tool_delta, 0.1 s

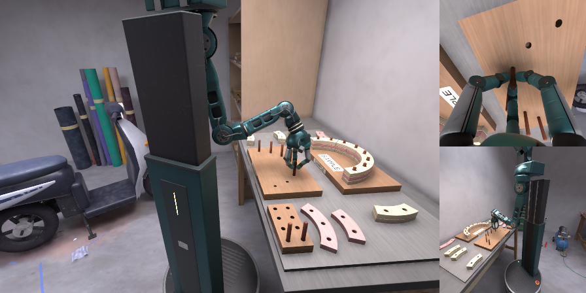R 301 480 789, 0 100 0, -75 0 66, 12, tips 0 -14 152, 13 7 152, -12 7 152. Base. Camera 573, -2 43 90, 100 5 0

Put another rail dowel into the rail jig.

R500500500500500500510t500496500i504502500m496503500 B500500500
